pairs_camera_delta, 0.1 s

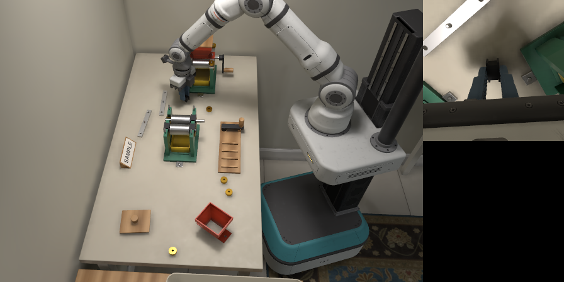R -109 -186 1580, 2 64 77, 54 -65 53, 19. Base. Camera 1142, -1 -63 -77

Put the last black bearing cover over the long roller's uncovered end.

position x=-3 y=-17 z=-38 rotation rx=+0.0 ry=+5.3 rz=+6.6 grip=-8
